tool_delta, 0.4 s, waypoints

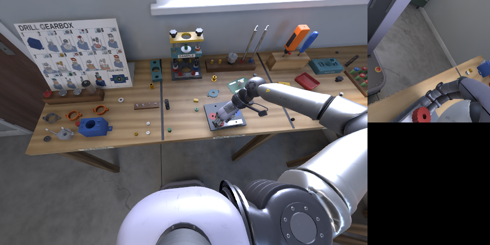R 171 570 289, 1 100 1, -91 1 -42, 34, tips 13 16 105, 20 63 105, 5 63 105, -9 34 55. Base. Head -6 63. Camera 611, 0 89 45, 100 0 0

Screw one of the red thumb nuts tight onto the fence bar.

R499501500499499371501t500500500i500500500m500500500r500500499 B500500500 E500499
